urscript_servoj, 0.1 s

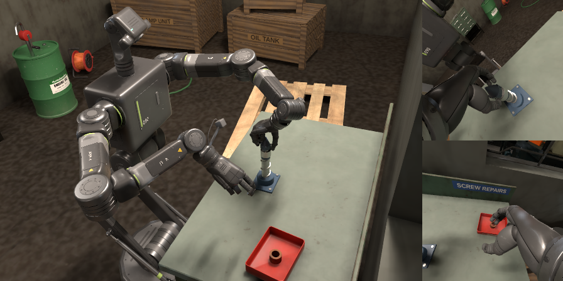R joints 87 53 -81 119 53 -74 98, 502 -155 241, 14 38 -91, 94 -35 0, 60, tips 15 9 125, 23 84 125, 7 84 125, -10 40 66, -21 40 59. L joints 98 12 -106 56 123 -113 -148, 480 125 193, 0 0 -100, 98 -21 0, 45, tips 14 -17 125, 24 -77 125, 6 -77 125, -10 -43 57, -22 -41 51. Torso joints 317. Base. Camera 870 -956 1072, -40 70 -59, 89 44 -8
servoj([1.5148, 0.9218, -1.4134, 2.0811, 0.9238, -1.2830, 1.7150]) # right
rq_move(96) # right
set_thumb([0.015, 0.009, 0.125]) # right
set_index([0.023, 0.084, 0.125]) # right
set_middle([0.007, 0.084, 0.125]) # right
set_ring([-0.010, 0.040, 0.066]) # right
set_little([-0.021, 0.040, 0.059]) # right
servoj([1.7109, 0.2170, -1.8538, 0.9789, 2.1403, -1.9793, -2.5803]) # left
rq_move(136) # left
set_thumb([0.014, -0.017, 0.125]) # left
set_index([0.024, -0.077, 0.125]) # left
set_middle([0.006, -0.077, 0.125]) # left
set_ring([-0.010, -0.043, 0.057]) # left
set_little([-0.022, -0.041, 0.051]) # left
set_torso([0.317])
set_base([0.000, 0.000, 0.0000])

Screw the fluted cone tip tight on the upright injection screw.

servoj([1.5165, 0.9211, -1.4125, 2.0823, 0.9250, -1.2853, 1.7155]) # right
set_thumb([0.015, 0.010, 0.125]) # right
set_ring([-0.010, 0.040, 0.065]) # right
set_little([-0.022, 0.040, 0.058]) # right
servoj([1.7021, 0.3208, -1.8295, 1.0096, 2.2945, -1.8277, -2.1885]) # left
rq_move(129) # left
set_thumb([0.015, -0.015, 0.125]) # left
set_middle([0.007, -0.079, 0.126]) # left
set_ring([-0.010, -0.041, 0.063]) # left
set_little([-0.021, -0.039, 0.057]) # left
set_base([0.000, 0.000, 0.0001])
